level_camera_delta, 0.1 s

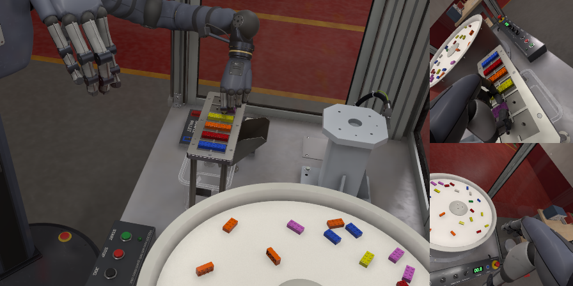R -152 341 588, 0 100 0, 68 0 -73, 96, tips 15 -12 123, 21 106 124, 4 106 125, -13 107 122, -28 104 102. L 74 746 1076, 0 100 0, 18 0 98, 4, tips 18 -33 108, 19 -58 109, 7 -46 62, -10 -43 56, -22 -42 51. Base. Camera 1721, 4 62 78, 100 -6 0

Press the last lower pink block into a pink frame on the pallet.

R499500500500500500500 L500494499501500499496t502478485i503520485m500500500r500500500l500500500 B500500500
